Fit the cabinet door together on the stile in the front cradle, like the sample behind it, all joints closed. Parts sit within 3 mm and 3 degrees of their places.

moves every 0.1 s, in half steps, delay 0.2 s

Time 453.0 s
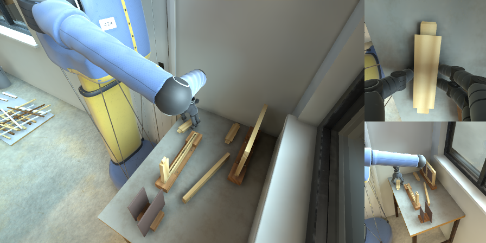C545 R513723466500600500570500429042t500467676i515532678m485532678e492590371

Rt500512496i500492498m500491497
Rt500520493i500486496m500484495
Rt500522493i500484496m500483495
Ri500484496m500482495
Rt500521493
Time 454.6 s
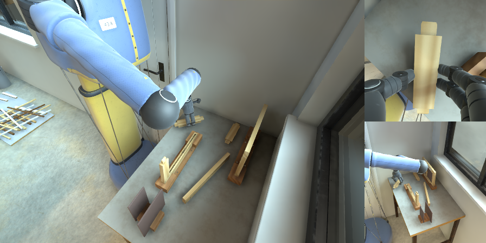C545 R513715465514599508515506401039t500469676i515531678m485531678e481595357

R493472490532586488500
R494474487535586488500
R492474485537584488500
R492472485540584488500
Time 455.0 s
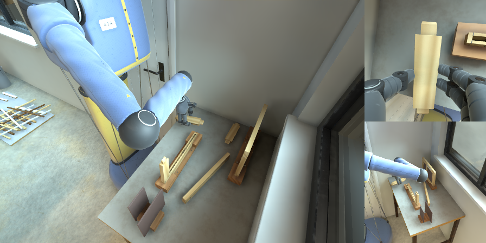C545 R512709462530594513454526415039t500469676i515531678m485531678e465604346

R492472483543582488500e378560451
R491474481547580490500e364562456
R491474481550578490500e349566461
R490474482553578490500e339568467
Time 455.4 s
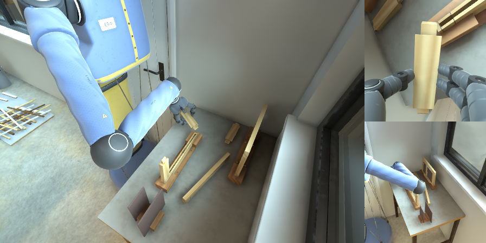C545 R511703459546587515419549467039t500469676i515531678m485531678e444616337

R491474481554576489500e335564478
R491474481553570487500
R493474480552564489500
R493474480554562489500
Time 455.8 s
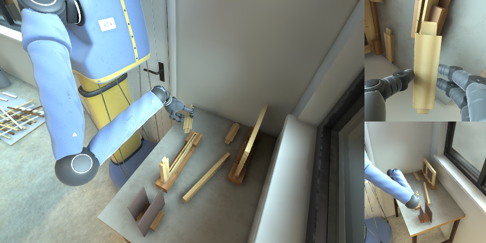C545 R510697453562577515425551542039t500469676i515531678m485531678e408633331

R494474478557564486500
R493476474560566486500e373560539
R492476473563566484500e384556545
R493476471566564481500e394554550
